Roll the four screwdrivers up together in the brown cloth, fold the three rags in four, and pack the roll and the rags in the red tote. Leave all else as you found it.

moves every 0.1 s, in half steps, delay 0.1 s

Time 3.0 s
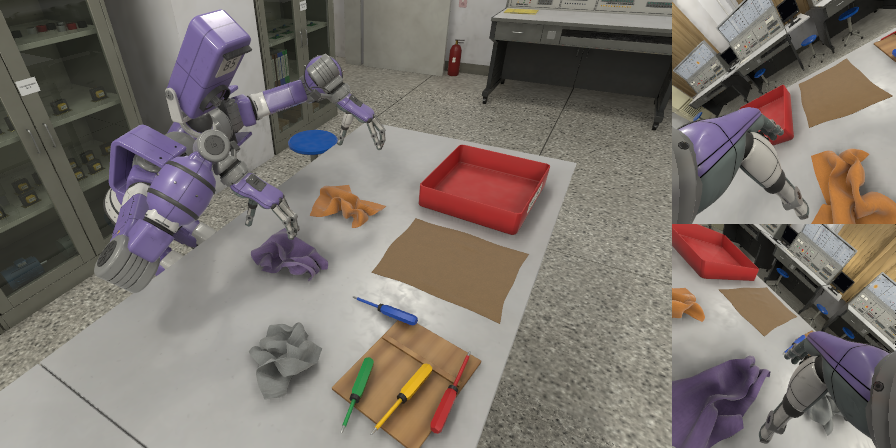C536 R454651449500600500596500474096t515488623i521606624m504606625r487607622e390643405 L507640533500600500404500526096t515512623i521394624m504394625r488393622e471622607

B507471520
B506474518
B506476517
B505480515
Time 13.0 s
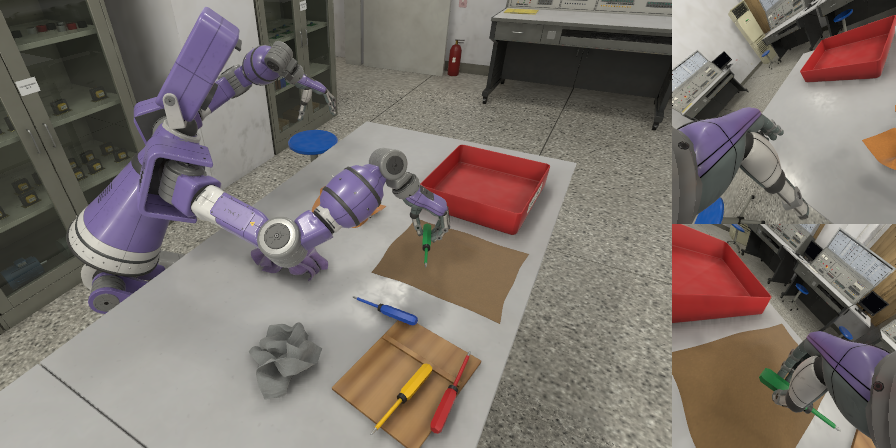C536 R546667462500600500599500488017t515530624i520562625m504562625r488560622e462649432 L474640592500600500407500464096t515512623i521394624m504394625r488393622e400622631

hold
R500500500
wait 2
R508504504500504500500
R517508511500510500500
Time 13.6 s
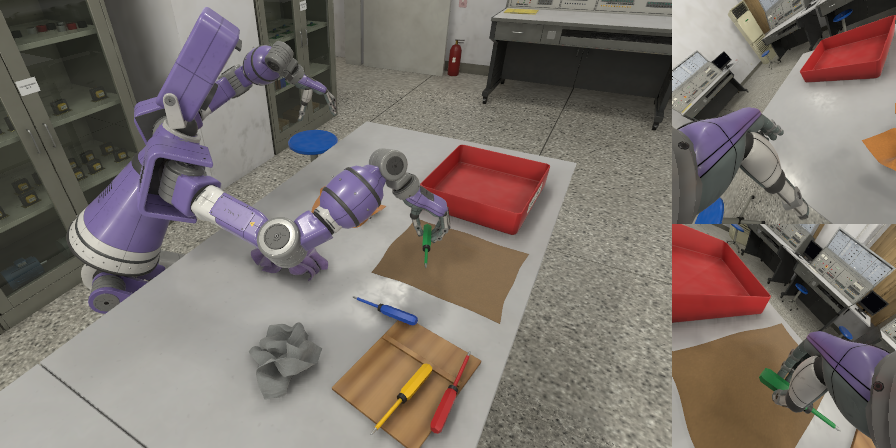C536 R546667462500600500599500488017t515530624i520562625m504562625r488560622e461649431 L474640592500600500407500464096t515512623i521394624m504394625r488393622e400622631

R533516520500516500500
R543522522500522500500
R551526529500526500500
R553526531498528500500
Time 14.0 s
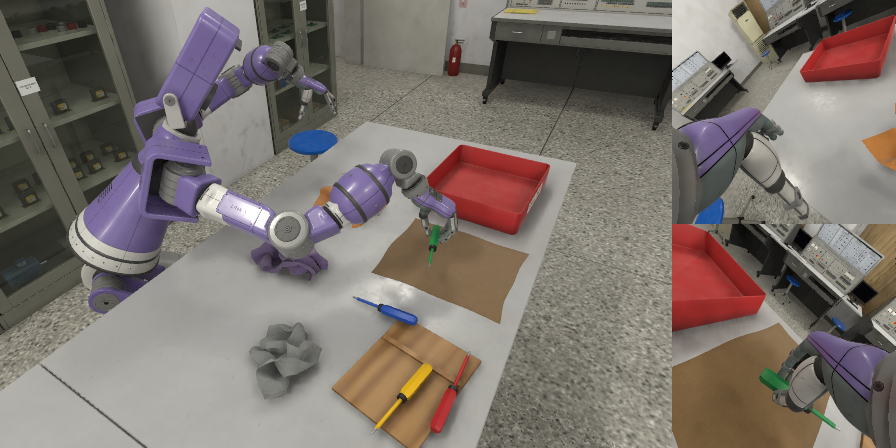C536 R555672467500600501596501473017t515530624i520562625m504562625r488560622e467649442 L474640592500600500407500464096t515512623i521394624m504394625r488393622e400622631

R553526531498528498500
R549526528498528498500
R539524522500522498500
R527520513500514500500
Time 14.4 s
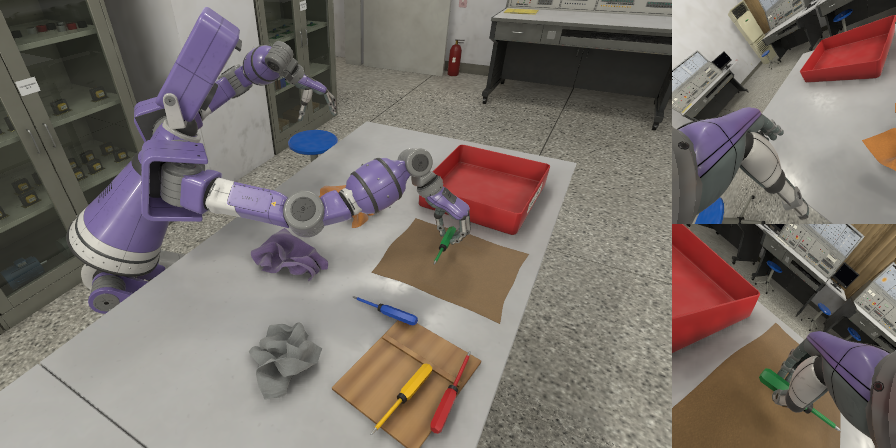C536 R564677472500600500590500457017t515530624i520562625m504562625r488560622e472647455 L474640592500600500407500464096t515512623i521394624m504394625r488393622e400622631

R518520507
R510522504498504498500
R506522500
R506522500
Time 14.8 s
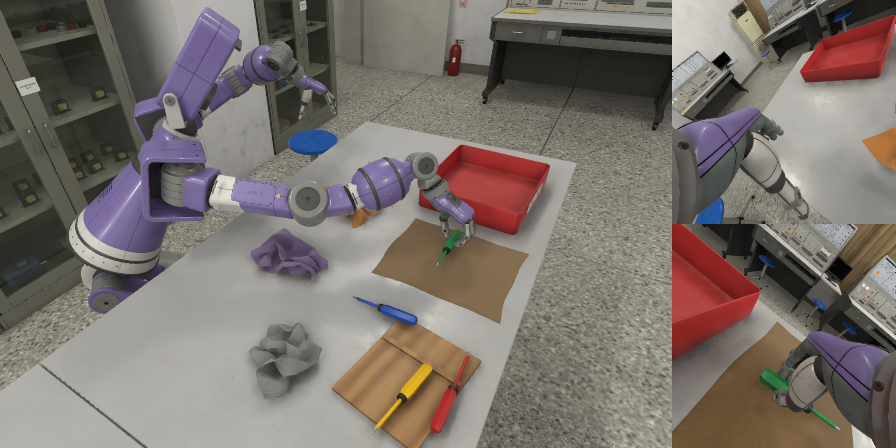C536 R567682473500600500588500453017t515530624i520562625m504562625r488560622e474646463 L474640592500600500407500464096t515512623i521394624m504394625r488393622e400622631

R504520500
R504518500
R502512500
hold
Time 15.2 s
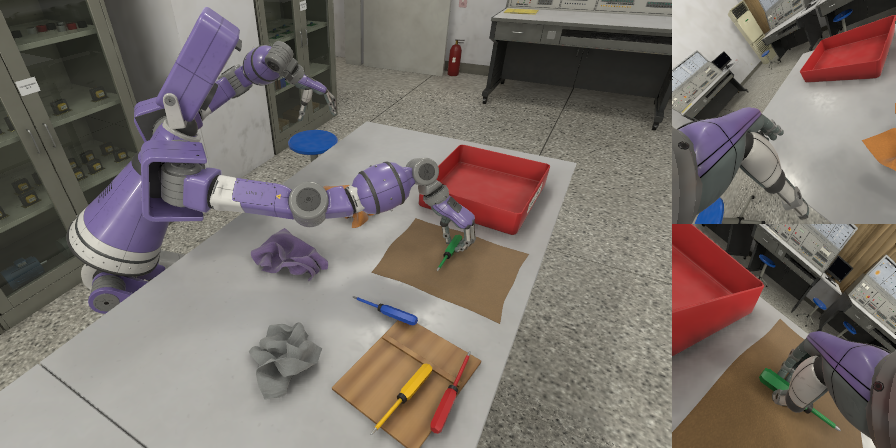C536 R568685473500600500588500453017t515530624i520562625m504562625r488560622e474647465 L474640592500600500407500464096t515512623i521394624m504394625r488393622e400622631

R500500500
hold
Rt499515496i500491498m500495498
Rt500505499i500497499m500498499r500499500
Rt500499500i500501500m500501500r500501500
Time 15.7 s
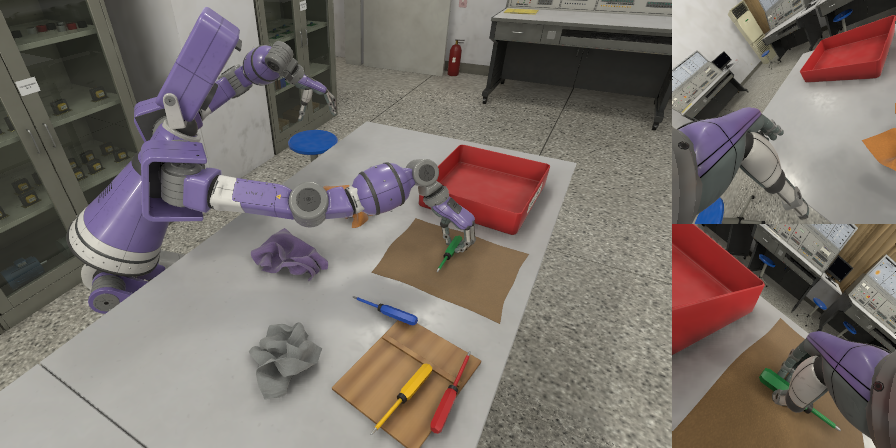C536 R568685473500600500588500453017t515530624i521562625m504562625r488560622e474647465 L474640592500600500407500464096t515512623i521394624m504394625r488393622e400622631

Ri500502500m500502500r500502500
Rt500499500i500502500m500502500r500502500
Rt500498500i500502500m500503500r500503500
Rt500495500i500505500m500507500r500507500
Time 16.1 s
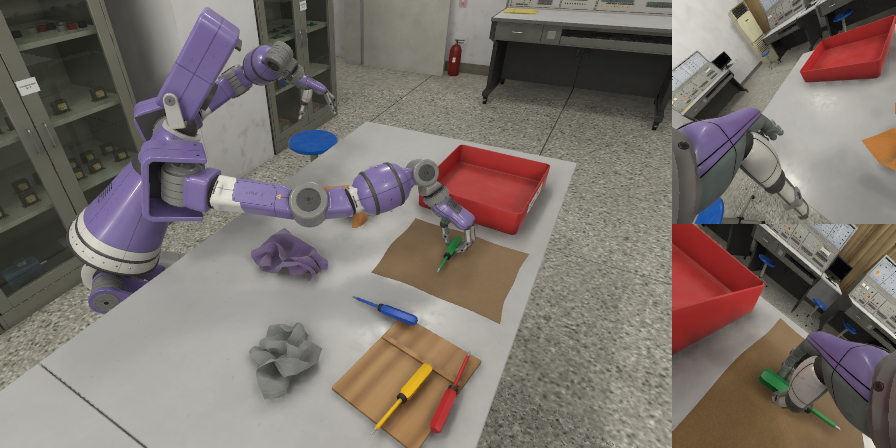C536 R568685473500600500588500453022t515528624i521564625m504564625r488562622e474647465 L474640592500600500407500464096t515512623i521394624m504394625r488393622e400622631

Rt500490500i500511500m500512500r500509499
Rt500490500i500511500m500511500r500514499
hold
Rm500503500
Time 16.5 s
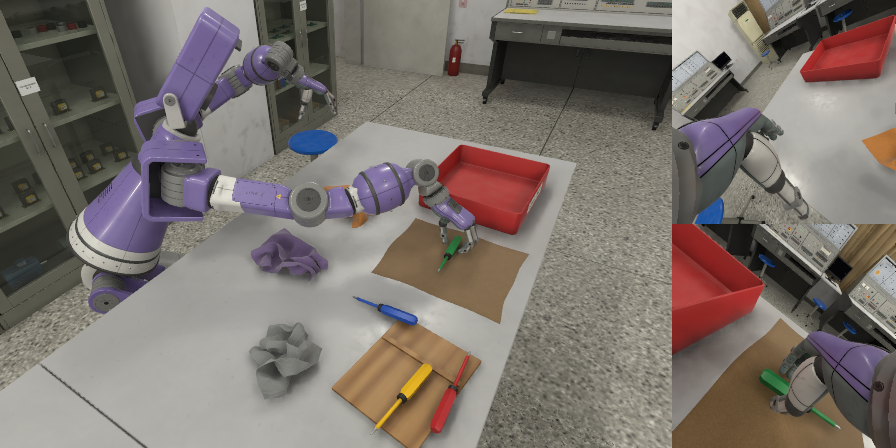C536 R568685473500600500588500453041t515519624i521574625m504575625r488572621e474647465 L474640592500600500407500464096t515512623i521394624m504394625r488393622e400622631

hold
hold
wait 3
R500488500
R498474498
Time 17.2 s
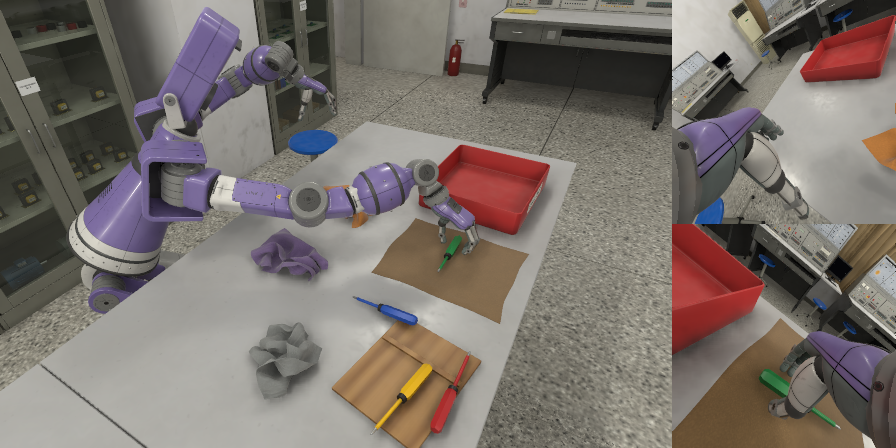C536 R568685473500600500588500453047t515516624i521577625m504578625r488578621e474646465 L474640592500600500407500464096t515512623i521394624m504394625r488393622e400622631

R496458496
R494450494500498502500
R487448485500490502500
R475456473498482500500
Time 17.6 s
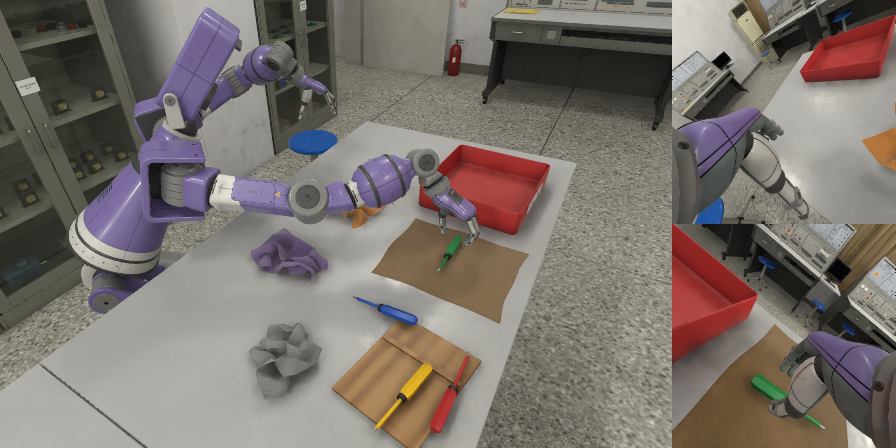C536 R567675472500600500589500455047t515516624i521577625m504578625r488578621e474643462 L474640592500600500407500464096t515512623i521394624m504394625r488393622e400622631

R464472458496474500500e478516415
R458482452496468502500
R454488450496464502500
R454488452496464502500
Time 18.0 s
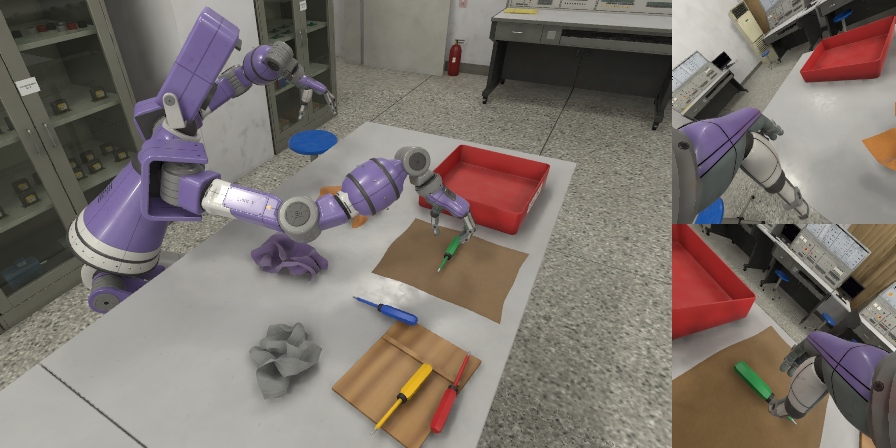C536 R559670463500600497597499475047t515516624i521577625m504578625r488578621e469647444 L474640592500600500407500464096t515512623i521394624m504394625r488393622e400622631

R455488448496464502500
R454488450496464502500
R454488450496464502500
R456488450496464502500
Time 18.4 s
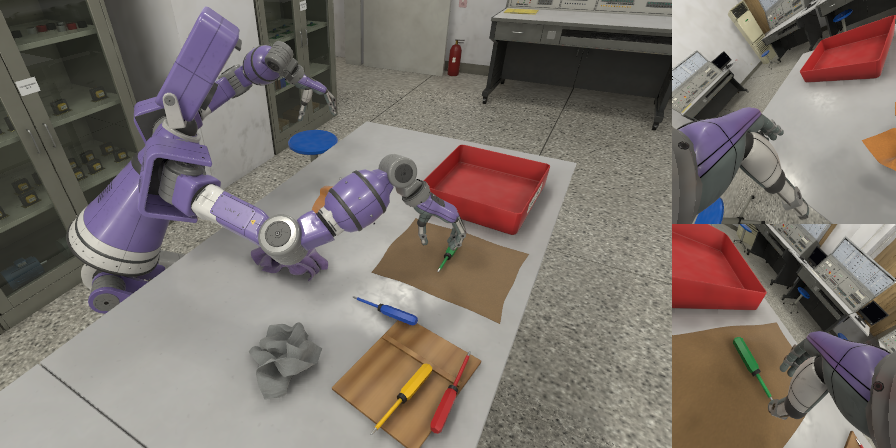C536 R549668452501600493600499501047t515516624i521577625m504578625r488578621e460648429 L474640592500600500407500464096t515512623i521394624m504394625r488393622e400622631

R456492450498464502500
R456496450498466502500
R457502448496464500500
R461506448496466500500
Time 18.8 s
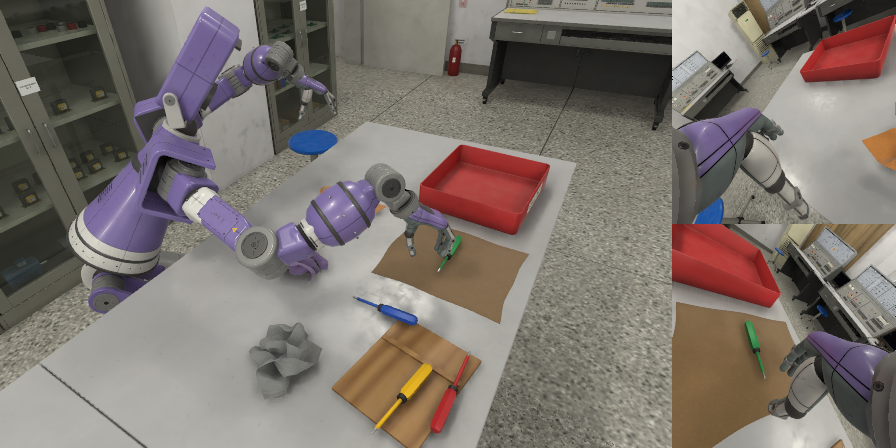C536 R541666443503600491597499523047t515516624i521577625m504578625r488578621e453646420 L474640592500600500407500464096t515512623i521394624m504394625r488393622e400622631

R461508448498466500500
R459510446498464500500
R459510448498464498500
R461510448498464498500
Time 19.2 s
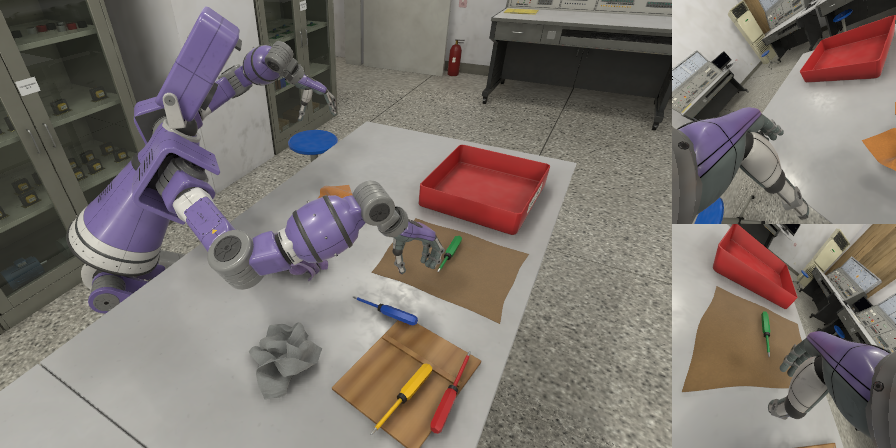C536 R532668431507599490587499550047t515516624i521577625m504578625r488578621e439641408 L474640592500600500407500464096t515512623i521394624m504394625r488393622e400622631

R461510446496464500500
R461510448496464500500
R460512450498466498500
R462514452498468498500
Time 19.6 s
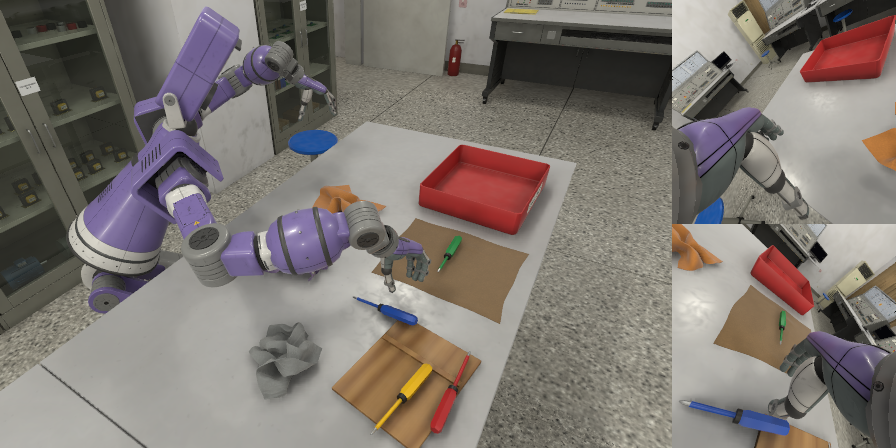C536 R524671420511599490571500570047t515516624i521577625m504578625r488578621e431631403 L474640592500600500407500464096t515512623i521394624m504394625r488393622e400622631

R472518461498474500500e484484493
R485524475498482500500
R495530488
R498534492500496500500
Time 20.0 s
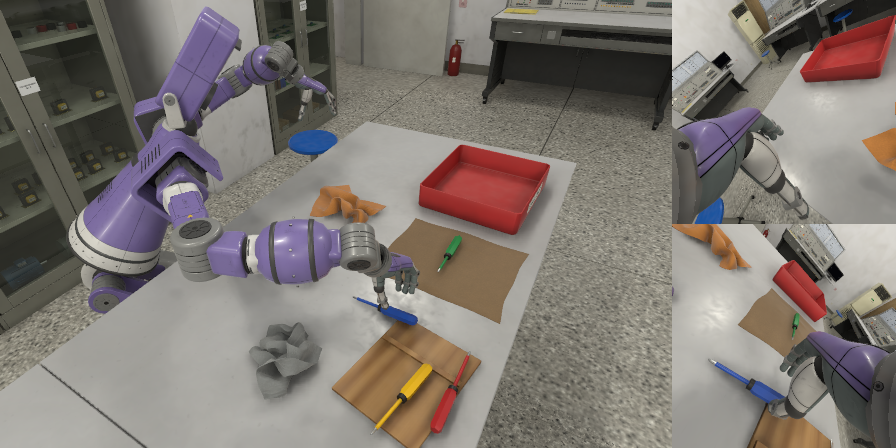C536 R520674414513599490561500579047t515516624i521577625m504578625r488578621e429628402 L474640592500600500407500464096t515512623i521394624m504394625r488393622e400622631

R502534496
R504532496
R504530496
R502526498
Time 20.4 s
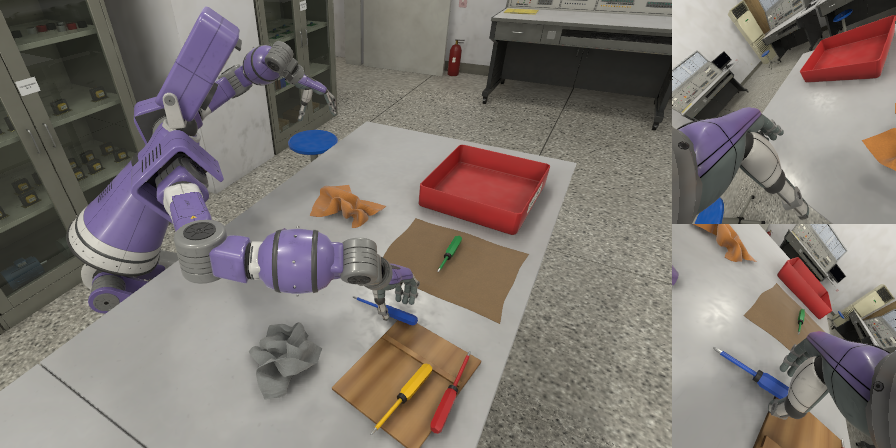C536 R521682413513599490560500580047t515516624i521577625m504578625r488578621e430630402 L474640592500600500407500464096t515512623i521394624m504394625r488393622e400622631

R502516500
hold
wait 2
Rt500507500i500494500m500494500r500495500
Rt500512500i500489500m500488500r500489500
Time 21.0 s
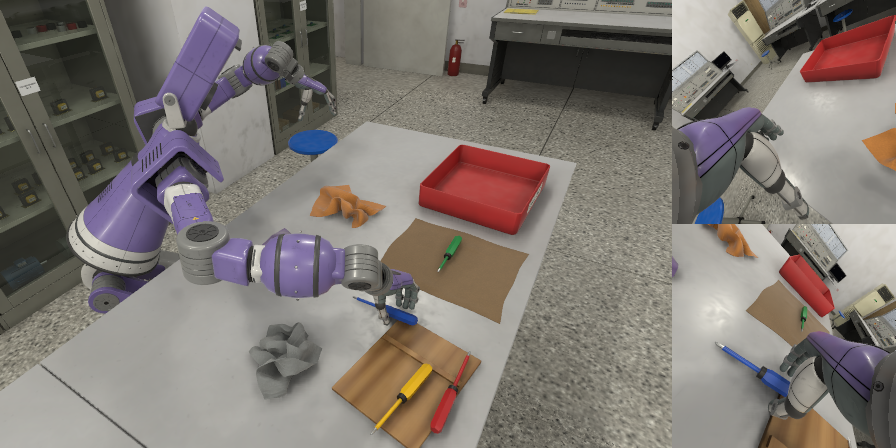C536 R521684413513599490560500580047t515516624i521577625m504578625r488578621e430631402 L474640592500600500407500464096t515512623i521394624m504394625r488393622e400622631

Rt500513500i500488500m500488500r500488500
Rt500511500i500488500m500488500r500489500
Rt500501500i500498500m500499500r500493500
Rt501508498i500495499m500497499r500494500
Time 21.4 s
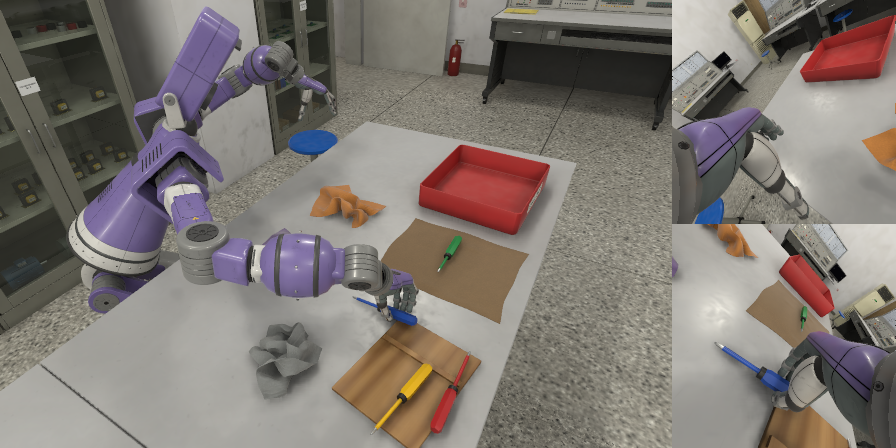C536 R521684413513599490560500580020t515529625i521564626m504564626r488564621e430631402 L474640592500600500407500464096t515512623i521394624m504394625r488393622e400622631

Rt501517495i500492497m500496498
Rt502520493i500489496m500494497
Rr500497499
Rt501519493i499487496m501493498
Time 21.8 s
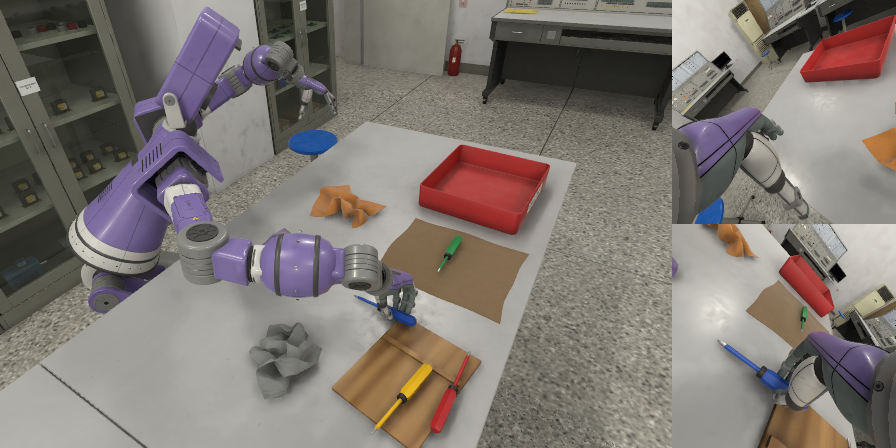C536 R521684413513599490560500580017t516531624i521563625m504563625r487561622e430631402 L474640592500600500407500464096t515512623i521394624m504394625r488393622e400622631

hold
hold
R500490500i500487496m500494498
R500478500
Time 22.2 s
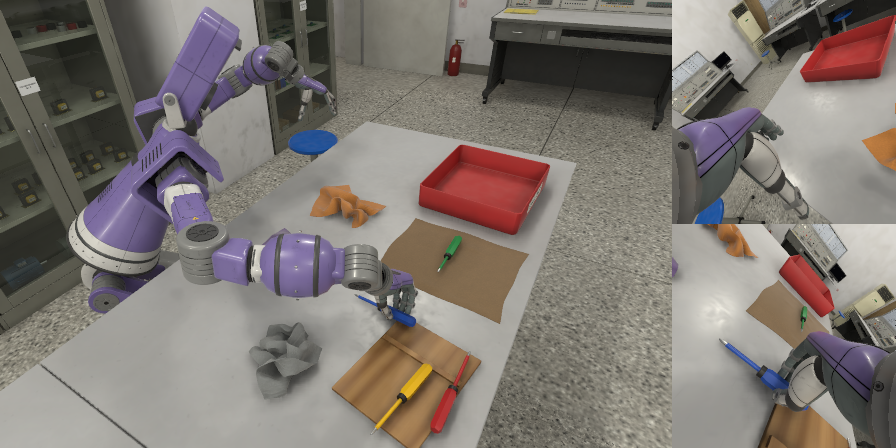C536 R521684413513599490560500580017t516531624i520563625m504562625r487560621e430631402 L474640592500600500407500464096t515512623i521394624m504394625r488393622e400622631

R500466500
R502460500500502500500
R504458506500506500500
R507462512502512498500
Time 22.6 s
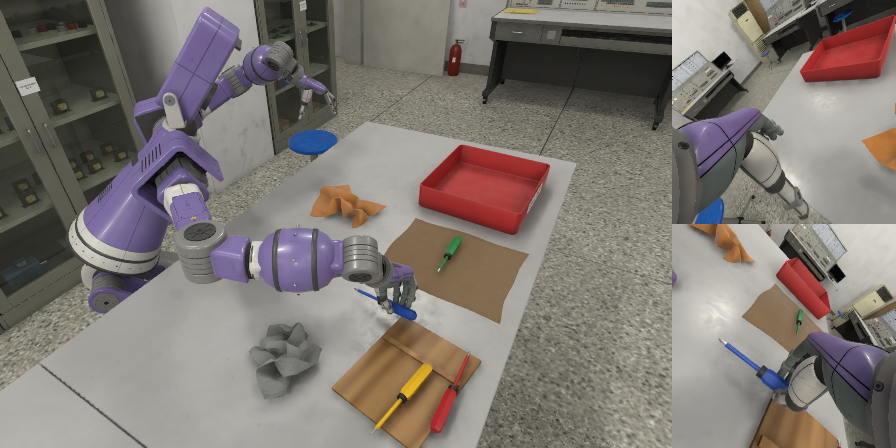C536 R521678413513599490561500579017t516531624i521563625m504562625r487560621e430630402 L474640592500600500407500464096t515512623i521394624m504394625r488393622e400622631

R513472523506520496500
R517482529508528496500
R520488535508532496500
R520490535508534494500t499519494r501497499
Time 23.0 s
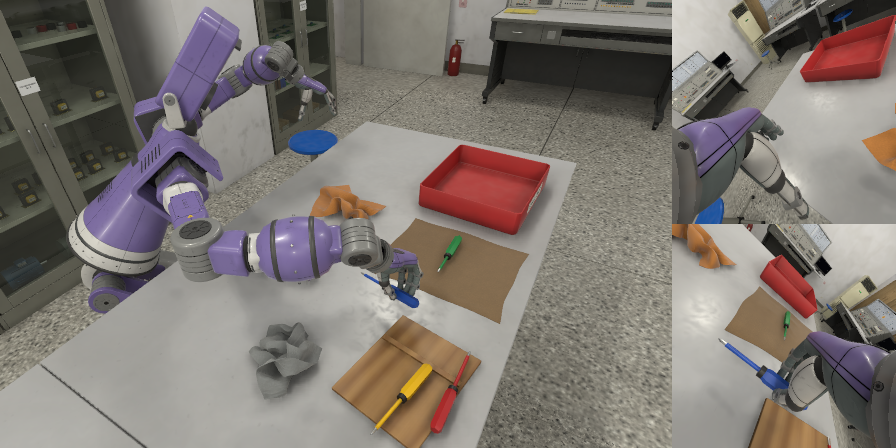C536 R524672418513599492573496568017t516531624i521563625m504562625r487560621e429628402 L474640592500600500407500464096t515512623i521394624m504394625r488393622e400622631

R520492535508534494500
R520492535508534494500
R520490535508534494500
R520490535508534494500
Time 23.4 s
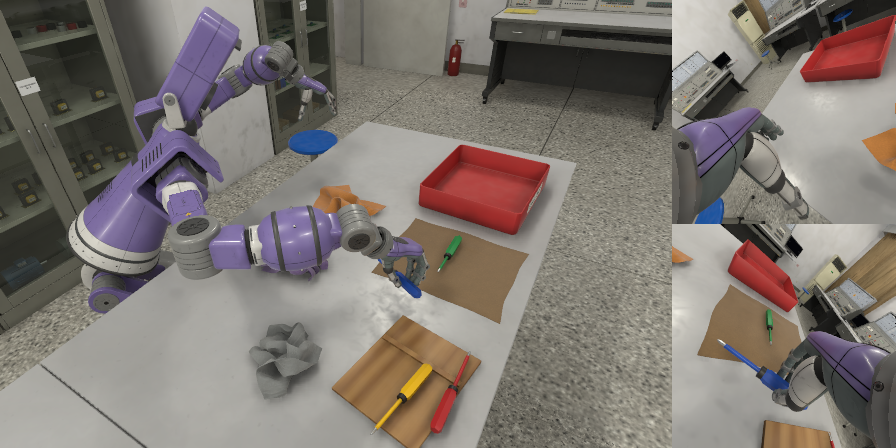C536 R528670425515599494587489548017t515531624i521563625m504562625r488560621e428627402 L474640592500600500407500464096t515512623i521394624m504394625r488393622e400622631

R520492537508534496500
R520494537508532496500
R520496535508532492500
R522500535506534490500
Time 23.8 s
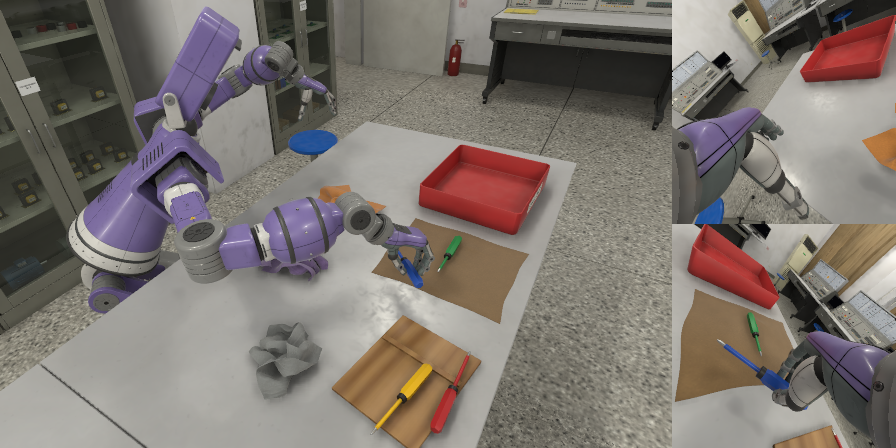C536 R533668433517598496595484526017t515531624i521563625m504562625r488560621e432633403 L474640592500600500407500464096t515512623i521394624m504394625r488393622e400622631

R522506533503534488500
R522512533503534488500
R522514533501532488500
R522514533501532486500
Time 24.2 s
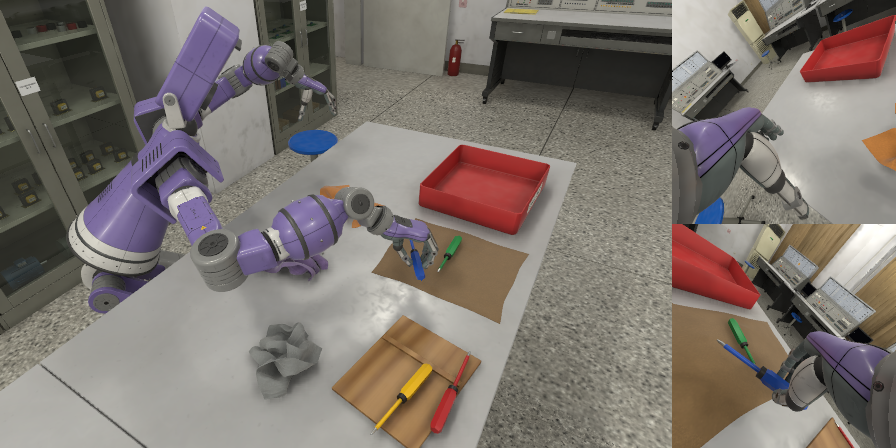C536 R537669439523597494597477504017t515530624i521562625m504562625r488560621e436640406 L474640592500600500407500464096t515512623i521394624m504394625r488393622e400622631

R522514533501534486500
R522514533501532486500
R524514535501532486500
R524514533501532486500
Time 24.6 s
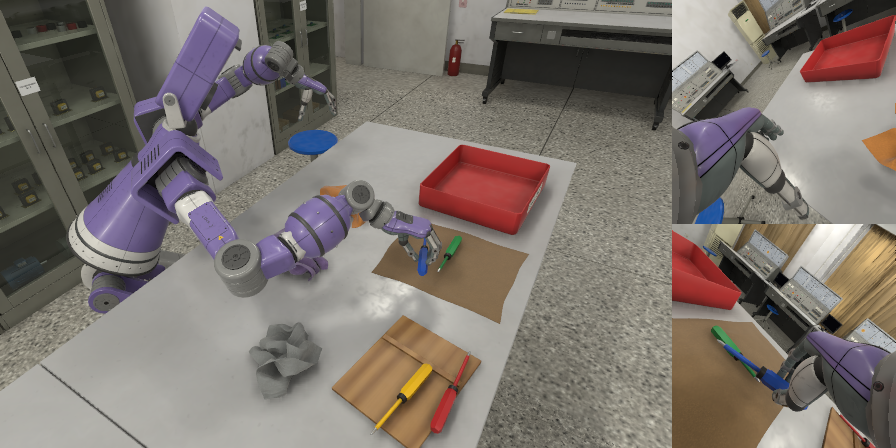C536 R542672446531594488592467479017t515530624i521562625m504562625r488560621e446654415 L474640592500600500407500464096t515512623i521394624m504394625r488393622e400622631

R522514533501532488500
R520516531501532488500e539534556
R519512527499526490500
R513506519498518492500
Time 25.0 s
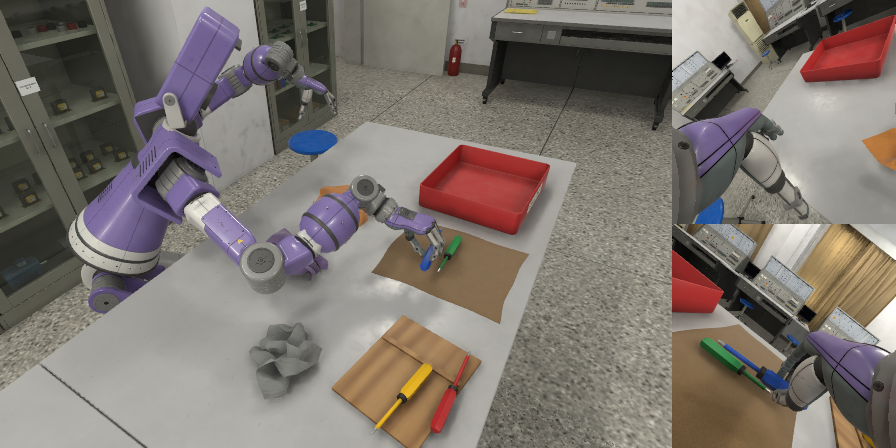C536 R547675453535592481582460459017t515530624i521562625m504562625r488560621e453661426 L474640592500600500407500464096t515512623i521394624m504394625r488393622e400622631

R505502510
hold
hold
R502510500498500502500
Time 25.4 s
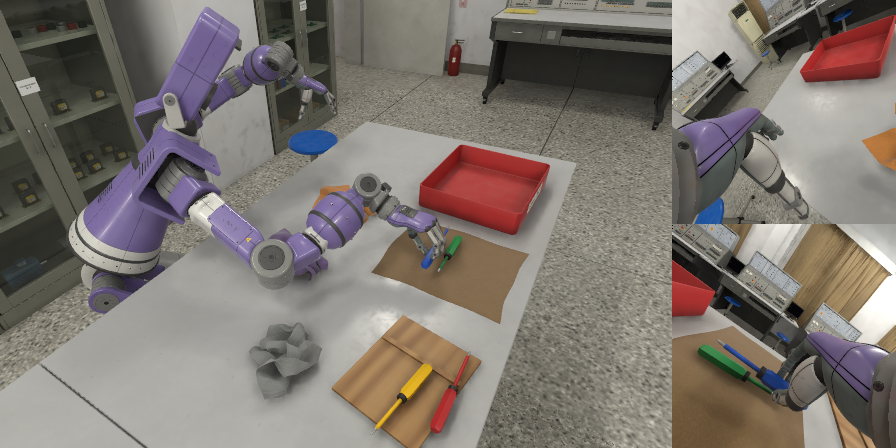C536 R548676454537591479578458455017t515530624i521562625m504562625r488560621e455662429 L474640592500600500407500464096t515512623i521394624m504394625r488393622e400622631

R504518500496500504500
R506524500494500504500
R506526500494500504500
R506524500
